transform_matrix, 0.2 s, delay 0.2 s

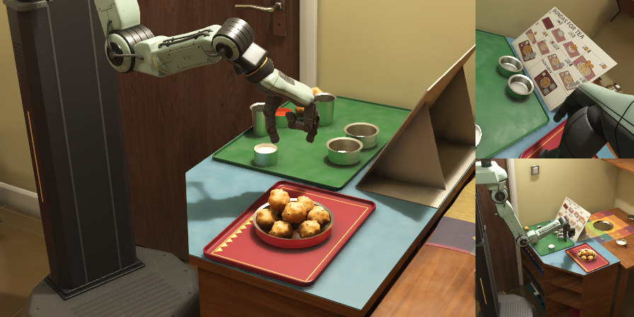R 590 193 131, 0 0 -100, 61 79 0, 37, tips 20 17 149, 20 95 150, 8 52 89, -13 49 79. Camera 1797 -844 861, -72 53 -44, 60 80 -3
matrix: -0.792 0.611 0.000 0.590 0.611 0.792 -0.004 0.193 -0.002 -0.003 -1.000 0.131; gripper: 0.037; thumb: 0.020 0.017 0.149; index: 0.020 0.095 0.150; middle: 0.008 0.052 0.089; ring: -0.013 0.049 0.079

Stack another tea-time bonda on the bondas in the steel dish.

matrix: -0.784 0.621 -0.002 0.523 0.621 0.784 -0.002 0.267 0.001 -0.003 -1.000 0.130; index: 0.020 0.094 0.150; middle: 0.008 0.053 0.089
